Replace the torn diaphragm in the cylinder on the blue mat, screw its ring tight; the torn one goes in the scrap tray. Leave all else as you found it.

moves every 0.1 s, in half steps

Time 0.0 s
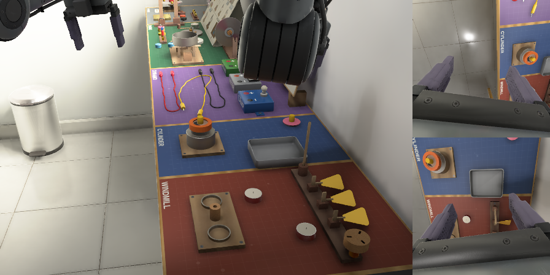C529 R543586473485597520596510527094e521541385 L435578504511599509598490486094e416535419

hold
B501501497
B503505491
B506509482
B510514472
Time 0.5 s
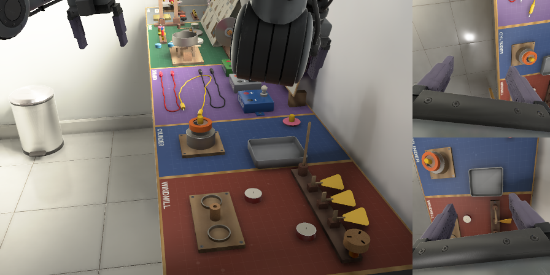C529 R543586471486597520597510523094e519541385 L437578507512599508598490482094e414535422

B513518463
B516522455
B519525448
B522528442
B524531436
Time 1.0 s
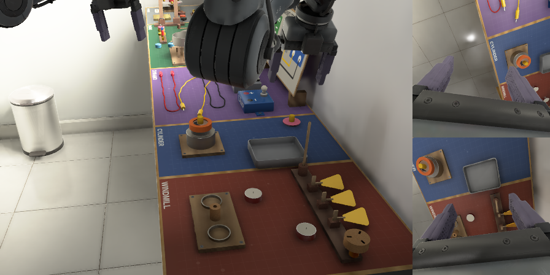C529 R545586465490597523599510504094e505541385 L448578521513599506592490463094e409535440

B526533431
B527535427
B529536424
B530537421
B530537421
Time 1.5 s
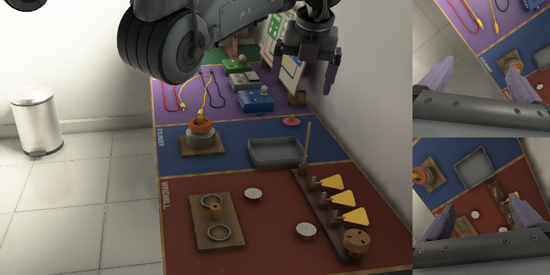C529 R546586456496597525597510478094e484541390 L466578535514599502580490440094e408535470

B529537421
B529536423
B528535425
B526534429
B525532433
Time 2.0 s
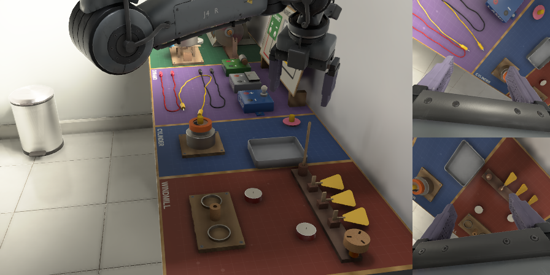C529 R543586445504597525585510448094e465541401 L493578545514599498556490418094e416535500

B523529439
B520526446
B517523453
B514519460
B511515469
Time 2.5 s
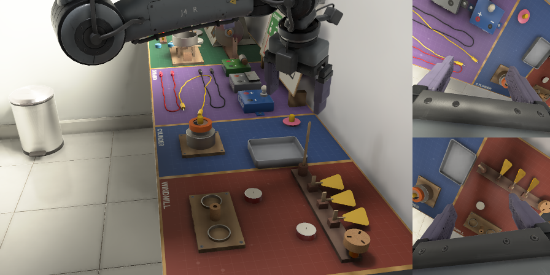C529 R540586440509597523574510433094e455541411 L510578548513599495540490409094e427535518

B508511478
B505507486
hold
hold
B500500500
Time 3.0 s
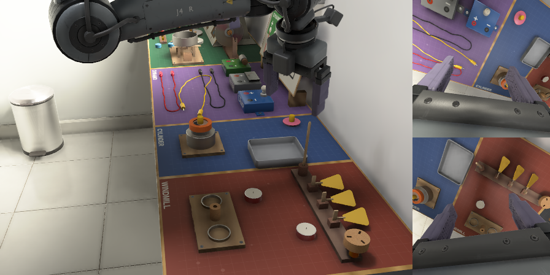C529 R540586439509597523571509431094e453541414 L513578548513599494537490408094e430535522

R500506500e500506500 L500506500
R500520500e500520500 L500518500e500520500
R500534500e499534502 L500536500e500534500
R500544500e497540508 L500546500e501542496
R500550500e498540512 L500548500e502542494
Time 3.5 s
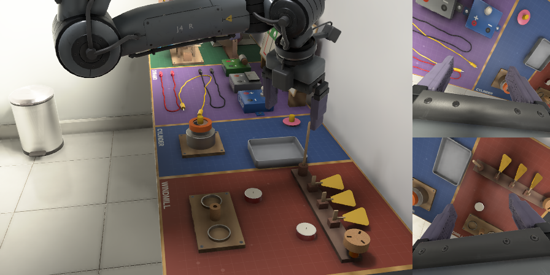C529 R540595439509597523571510431094e452547415 L513587547513599494537490408094e430541522

R499546502e499540508 L500546500e501540496
R500534500e503542492 L500536500e499540504
R500518500e504534480 L500518500e496530511
hold
hold
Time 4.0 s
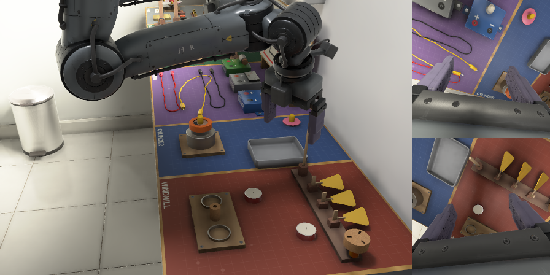C529 R540601439509597523571509431094e453556413 L513593548513599495537490407094e430550523

hold
hold
R500500500498496499500 L501502498500504500500
R500500500496480494500 L498502493503520499500
R498500499490460486500 L494502485507542498500
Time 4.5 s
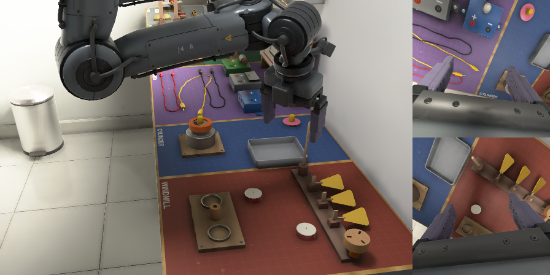C529 R540601439510597521579505439094e452556413 L513593546513599494526491404094e429550522

R495500503484434480500 L490504480511568497500
R497498503477414475500 L490504473513586498500
R499498504474406477500 L492504468514594496500
R499498504475406479500 L492506468514596496500
R496498505475406479500 L489506469513596498500
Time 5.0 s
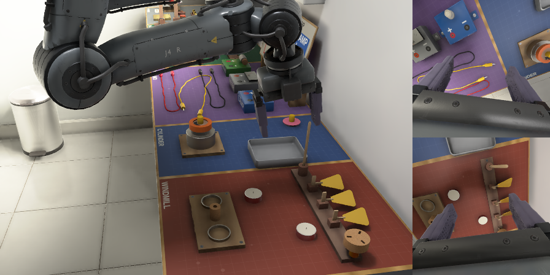C529 R539601440518598511596480520094e449555401 L510594539512599497444504417094e422553518

R496498507477406480500 L489506471513596498500
R496496507477408480500 L489508469513596498500
R497496508477408480500 L489508469513596500500
R498498506479406480500 L489508469513594500500
R497496509479406480500 L491508472513594500500
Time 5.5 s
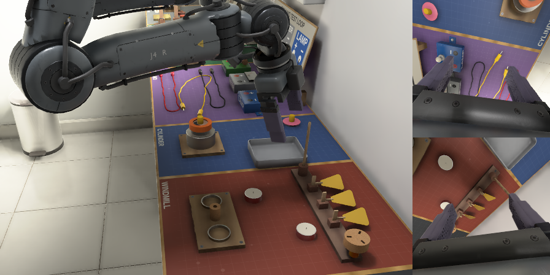C529 R538600442528595510537479590094e445552392 L507596530511599499401511496094e415556514

R494498511480408478500 L489508471510596501500
R497496508480408477500 L490510467510596501500
R497496509479408476500 L489510469510596501500
R496496511479408474500e496488463 L489512471510596501500
R497496509478410472500e512484439 L492512468510596501500
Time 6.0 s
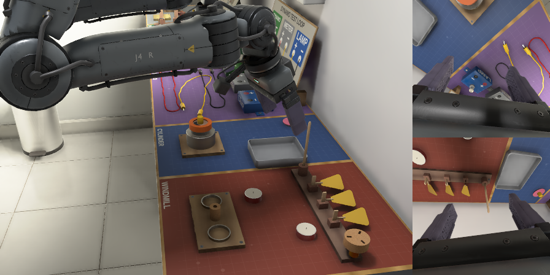C529 R537599445537590520449502586094e440548387 L504599522510600500439506579094e410557510

R495498509477412469500e530480417 L490512467509596503500
R494498511477412467500e550472401 L489512469508596503500
R497496509475412466500e563464401 L491512470508596503500
R495496509472414465500 L489514469507596504500
R494496511470416465500 L489514469507596504500
